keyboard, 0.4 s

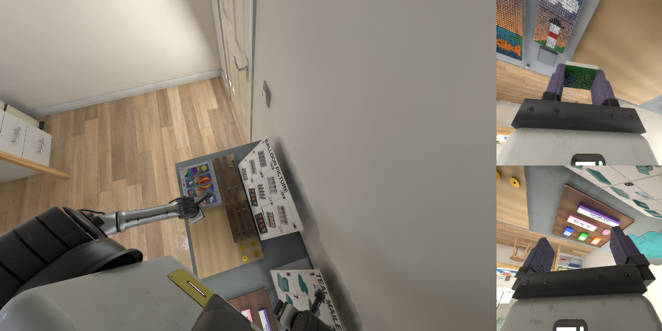R 127 718 -244, -17 98 -13, 79 6 -61, 94. L -245 900 104, 0 100 0, 56 0 -83, 44. Base. Camera 1795, 0 93 36, 100 0 0

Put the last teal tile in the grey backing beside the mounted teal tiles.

L> a28 f22 w39 e13 x10
